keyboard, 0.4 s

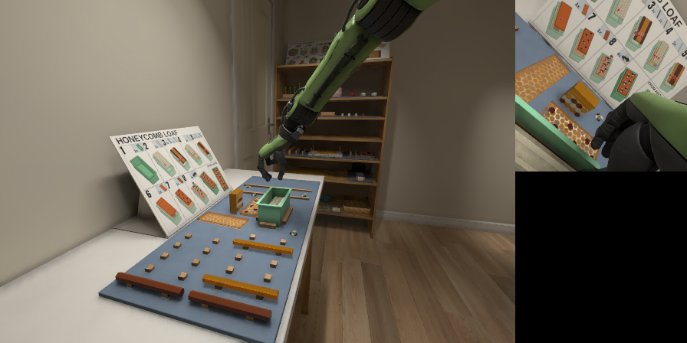R 51 206 745, 15 97 20, -94 8 34, 21, tips 14 29 125, 24 66 126, 6 65 125, -10 42 60. Base. Camera 330, 0 25 97, 100 1 0

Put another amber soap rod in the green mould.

> a1 r43 x1 index 0 -2 -1 ring 0 -1 3
